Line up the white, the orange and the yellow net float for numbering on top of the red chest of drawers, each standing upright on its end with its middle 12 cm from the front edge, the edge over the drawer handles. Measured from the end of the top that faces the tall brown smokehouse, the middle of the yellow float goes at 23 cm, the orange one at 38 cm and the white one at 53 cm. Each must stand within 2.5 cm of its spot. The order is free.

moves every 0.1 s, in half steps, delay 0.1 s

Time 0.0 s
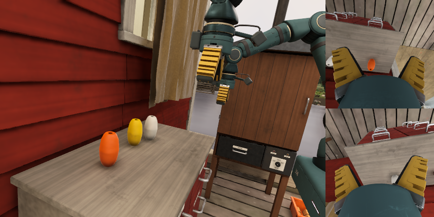C512 R568529453500600500461500408087e645445450 L529505364500600500461500408087e600444319

hold
R484504504501498502500 L495500487
R459512509500494506500 L485500467
R429522516502488512500 L474500443
R407528520503482518500 L466502427
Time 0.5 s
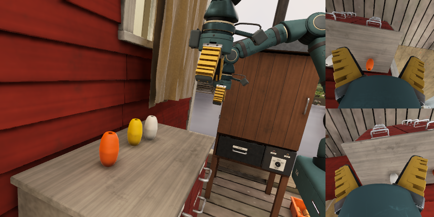C512 R561531455496600500464499407087e640448451 L526505358500600500461500408087e600444318

R395530522503478525500 L468500426
R393530523504474528500 L475500439
R395530522505472530500 L486500463
R399528521505472530500
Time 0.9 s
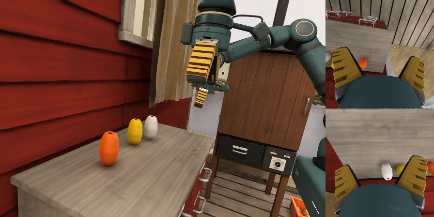C512 R540538459479598501481497402087e627455454 L521505346500600500461500408087e599445316

R397528522505472530500
R400528523504474528500
R395528522504474528500
R393530523504476526500
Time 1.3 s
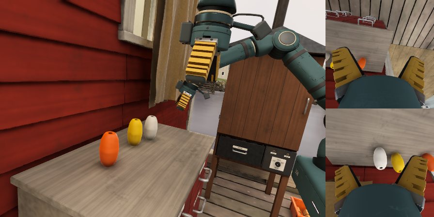C512 R519543464460592498501498400087e616467459 L521505345500600500461500408087e599445315

R405526521502480523500
R425522517502486516500
R457512510
R480504503 L499498498
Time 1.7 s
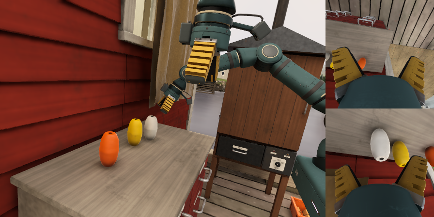C512 R504548467451587494511500401087e607479462 L521505346500600500461500408087e599445315

hold
R500500500501500502500 L500500500
hold
hold
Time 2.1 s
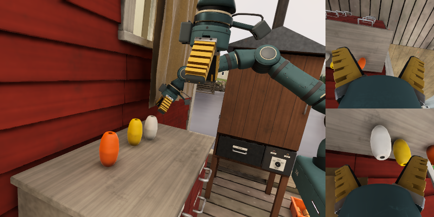C512 R503548467450587495511500401087e607479462 L521505345500600500461500408087e599445316

R499502498
R493520494
R486544490
R479566489
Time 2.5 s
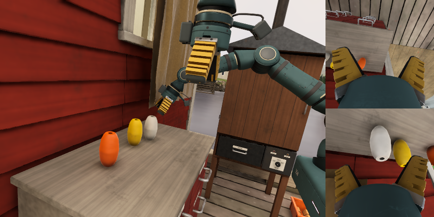C512 R502552466450587495511500401087e605481461 L521505345500600500461500408087e599445316

R475574490498500501500
R476566494
R482554496500500500460
R486538497500500500460
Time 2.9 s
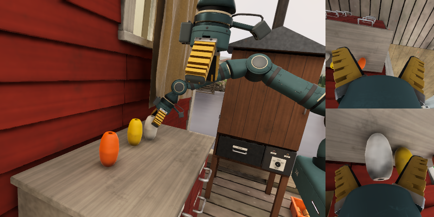C512 R497566465450587494511499401087e599491460 L521505346500600500461500408087e599445316

R490524497500500500460
hold
hold
R500500500500500500470
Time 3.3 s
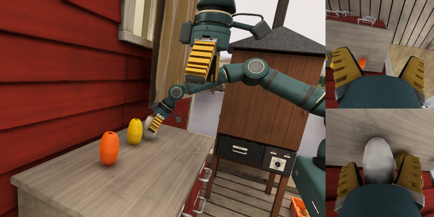C512 R496569465450587494511499401056e597494460 L521505346500600500461500408087e599445316

hold
hold
hold
hold
hold
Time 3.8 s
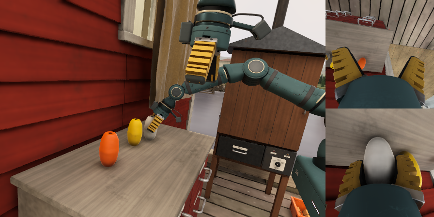C512 R496569465450587494511499401056e597494460 L521505345500600500461500408087e599445316

hold
R504482492
R509464484
R518450463
R530454444
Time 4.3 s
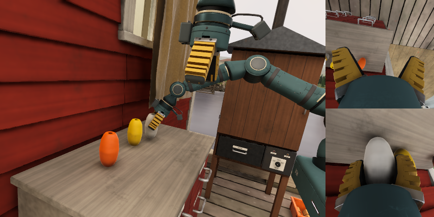C512 R498563461450587494511499401056e600488459 L521505346500600500461500408087e599445316

R534468421
R533484404
R524498393
R513500393
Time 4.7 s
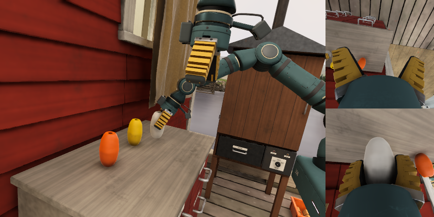C512 R504559443450587494511499401056e602476449 L521505345500600500461500408087e599445316

R508500390
R504500390
R501500389
R499500389
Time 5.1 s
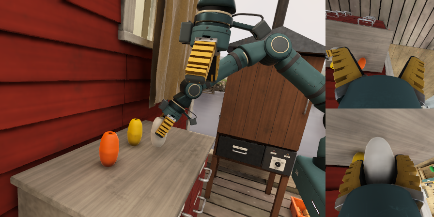C512 R505559420450587494511499401056e600472434 L521505346500600500461500408087e599445316

R497500390
R498502392
R498512404
R500524415
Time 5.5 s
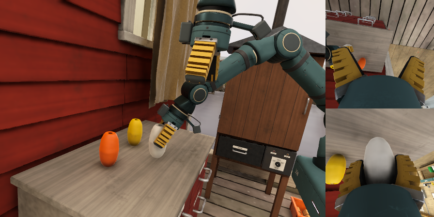C512 R505560398451587494511499401056e598472419 L521505345500600500461500408087e599445316

R500532444
R499530468
R498518490
hold
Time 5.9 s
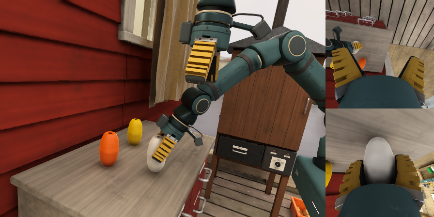C512 R504566390451587494511499401056e596475412 L521505346500600500461500408087e599445316

hold
R502500499
hold
R500508500
R500516500
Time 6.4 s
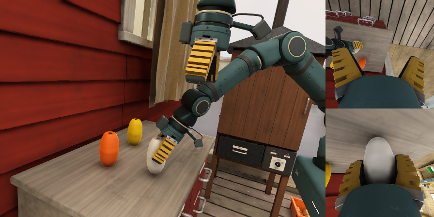C512 R505566390450587494511499401056e596475412 L521505346500600500461500408087e599445316

R501518502501500502500
R500514500501500502532
hold
R500502500
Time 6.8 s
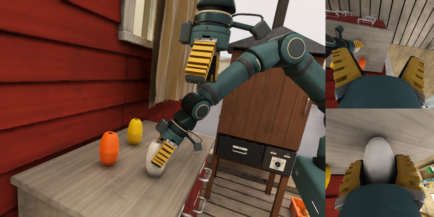C512 R504569390450586494512500401056e595477411 L521505346500600500461500408087e599445316

hold
hold
hold
hold
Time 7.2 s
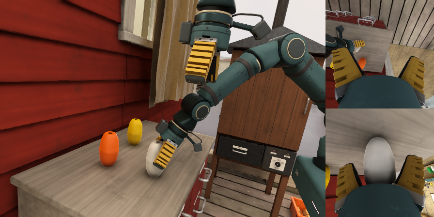C512 R505569390450586494511500401087e595477411 L521505346500600500461500408087e599445316

hold
hold
hold
R509478501
R518452504
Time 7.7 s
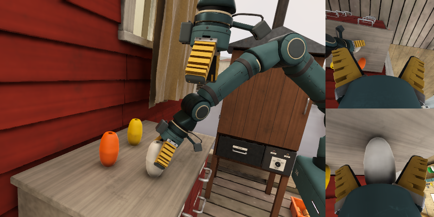C512 R505569390450586494511500401087e595476411 L521505346500600500461500408087e599445316

R526424507
R527414515501502502500
R515424539501504504500
R497442565500506506500
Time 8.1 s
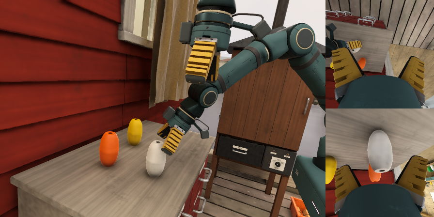C512 R510554393449586495511500401087e604465414 L521505346500600500461500408087e599445316

R477468588500508506500
R466486592498508507500
R460498594499510509500
R459502596500510511500
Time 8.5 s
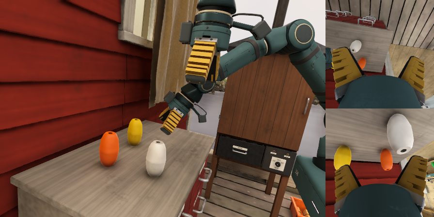C512 R505548410444583497505500400087e604465424 L521505345500600500461500408087e599445315

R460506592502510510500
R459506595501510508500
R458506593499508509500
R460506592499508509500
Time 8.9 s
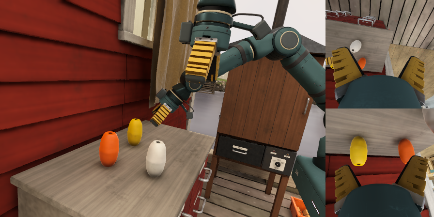C512 R496549429439579502498501400087e600471434 L521505345500600500461500408087e599445316

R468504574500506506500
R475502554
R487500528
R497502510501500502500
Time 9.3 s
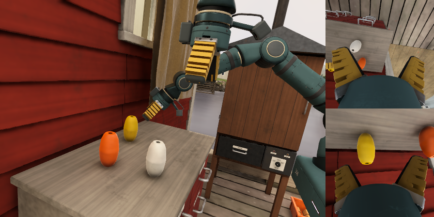C512 R490549443437577503495500400087e598477440 L521505345500600500461500408087e599445316

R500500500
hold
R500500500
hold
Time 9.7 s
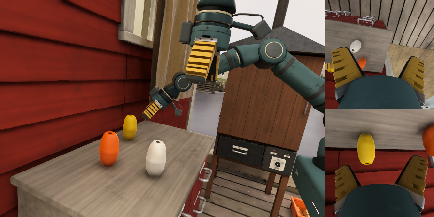C512 R490549444436577504495500400087e598476440 L521505346500600500461500408087e599445316

R495506508
R481514524500500504500
R467528542499500509500
R455538555499502515500
R451546551501502515500
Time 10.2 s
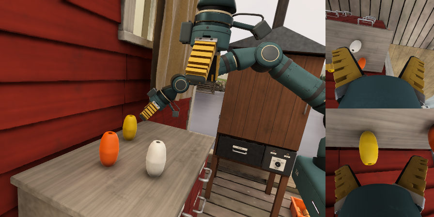C512 R486553449433574503495500400087e595484444 L521505346500600500461500408087e599445316

R450556538500500511500
R456556519500500506500
R466554511
R473540502501500502460
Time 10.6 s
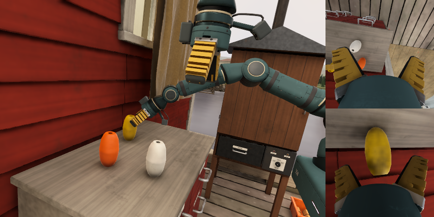C512 R476564456429570504494500400087e589500447 L521505346500600500461500408087e599445316

R483526500500500500460
R489516500500500500460
hold
R500502500500500500468
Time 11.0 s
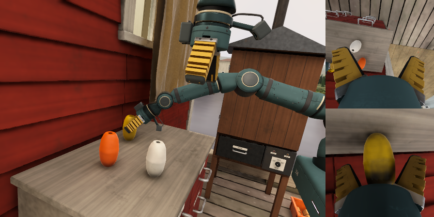C512 R473569456429570504494500400067e587507446 L521505346500600500461500408087e599445316

hold
hold
hold
hold
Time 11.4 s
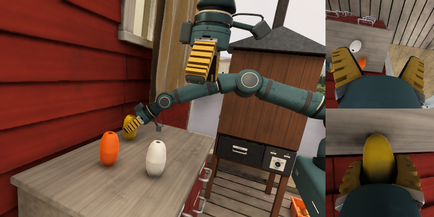C512 R473569456429570504494500400056e587506446 L521505345500600500461500408087e599445316

hold
hold
R508484499
R519468499
R541456502501496502500
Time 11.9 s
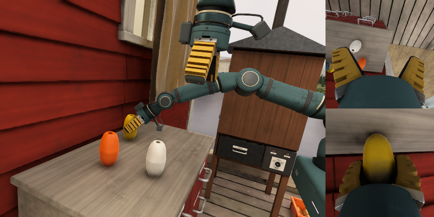C512 R475566456428570504494500400056e588502446 L521505346500600500461500408087e599445316

R565458501500494500500
R583468505500492500500
R596480505499492498500
R603492506499490498500
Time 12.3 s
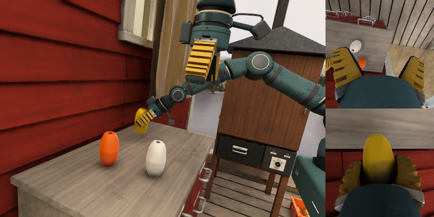C512 R490560457428569501499500400056e598484452 L521505345500600500461500408087e599445316

R603496506499490498500
R600500505500490500500
R599502503500488500500
R600506505499488498500
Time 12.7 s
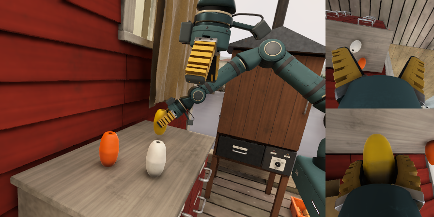C512 R511559458428569496506500400056e611472459 L521505345500600500461500408087e599445316

R601510507499490498500
R592518506499492498500
R577524501500494500500e533482515
R555530503e515492507
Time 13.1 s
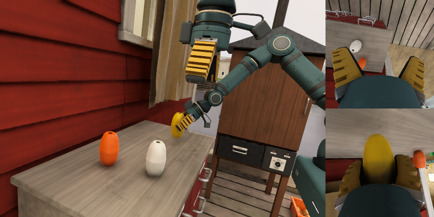C512 R530562459429569492511500401056e622466465 L521505345500600500461500408087e599445316

R530528501
R513520501
hold
hold
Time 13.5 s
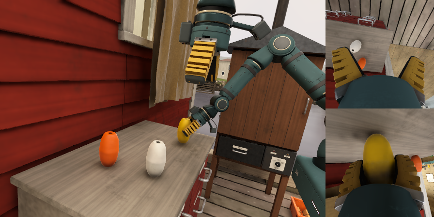C512 R534566459429569492512500401056e622466465 L521505346500600500461500408087e599445316

hold
hold
R500510500499500498500
R502518499
R500518500
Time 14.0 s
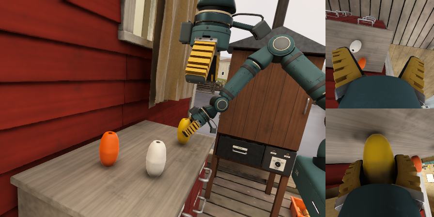C512 R534568459429570491512500401056e621467465 L521505345500600500461500408087e599445316

R500512500500500500531
hold
hold
hold
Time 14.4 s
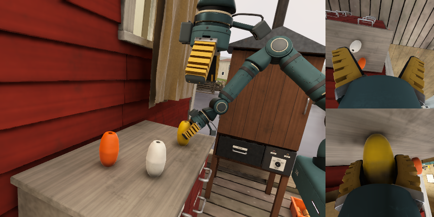C512 R534569459429570491512500401066e620468465 L521505345500600500461500408087e599445316

hold
hold
hold
hold
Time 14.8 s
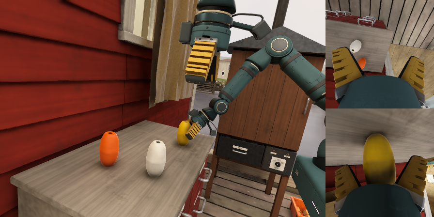C512 R534569459429570491512500401087e620468465 L521505346500600500461500408087e599445316

R511482502 L484514515501502502500
R527460505 L465530532504504505500
R541434508 L446546550505508509500
R547424510 L434554559507510512500
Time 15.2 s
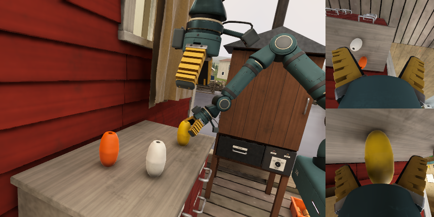C512 R539562460429570491512500401087e627463466 L515510351497600502458501409087e593447319

R550424524 L430558565509514514500
R549436539 L431558566511516517500
R539456547 L429560567511516519500
R525474544 L429560567511516519500
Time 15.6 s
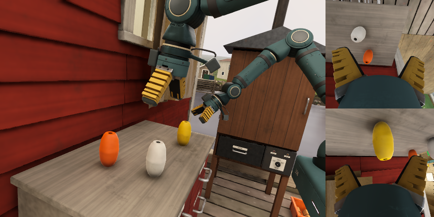C512 R548549467429570492512500401087e645458471 L501522364487599509449501414087e581453325

R511490528 L428560565513516518500
L430560565513516518500
L430558565513516518500
L428558565511516519500
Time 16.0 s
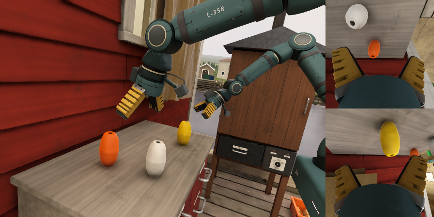C512 R550547470429570491512500401087e650460475 L487535377477595520439502421087e570463332

L429560567511514517500
L431558566509512514500
L443546553506510511500
L460532536505506509500
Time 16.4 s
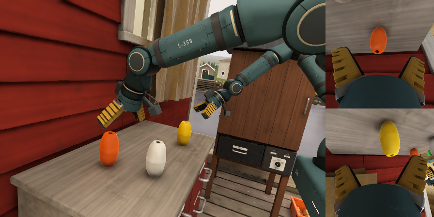C512 R550548470429570491512500401087e649460475 L473546390471592527432501426087e559477339

L479518518
hold
hold
hold
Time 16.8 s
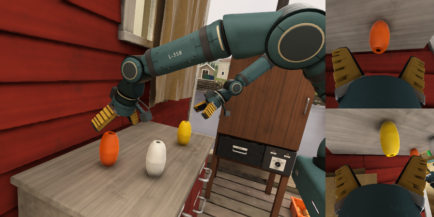C512 R550548470429570491512500401087e649460475 L470548393469591529432500427087e557480341

L496520506
L490544512
L487568518
L485572518
L487568516
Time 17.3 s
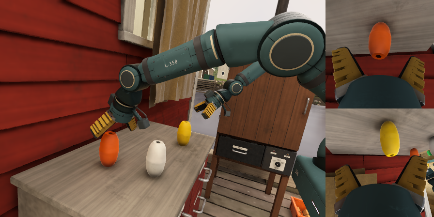C512 R550548470429570491512500401087e649460475 L469558395469591529432500427087e554487344

L488554513500500500460
L490538508500500500460
L493524505500500500460
L497512503
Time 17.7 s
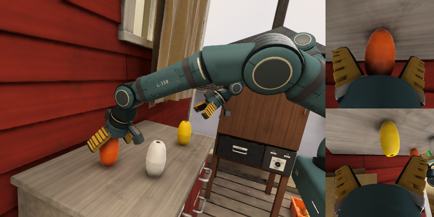C512 R550548470429570491512500401087e649460475 L466568397470591529432500427085e551494346

L501504502501500502467
hold
L500500500
hold
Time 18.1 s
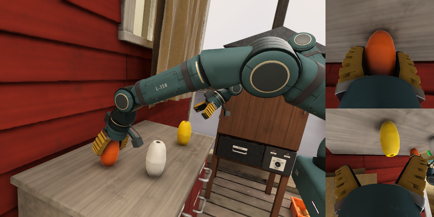C512 R550548470429570491512500401087e649460475 L466569398469590529432500427055e551494347

hold
hold
L508480504
L515460507
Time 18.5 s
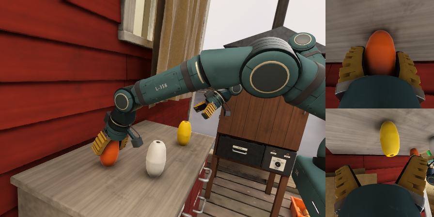C512 R550548470429570491512500401087e649460475 L466568398469590529432500427055e551494346

L532438516
L548434525
L567436537
L583452544
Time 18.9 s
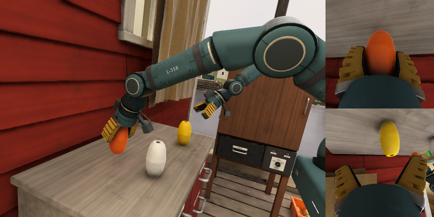C512 R550548470429570491512500401087e649460475 L476555403468590529432500427055e558480347

L595470548
L600486550
L601496552
L601502552
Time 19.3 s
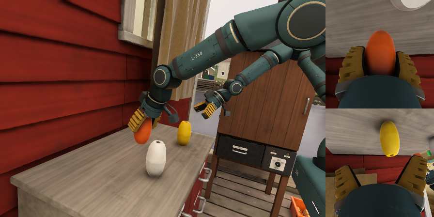C512 R550548470429570491512500401087e649460475 L496551413468590529432500427055e568467351

L597514549
L593528548
L577544540
L561556531
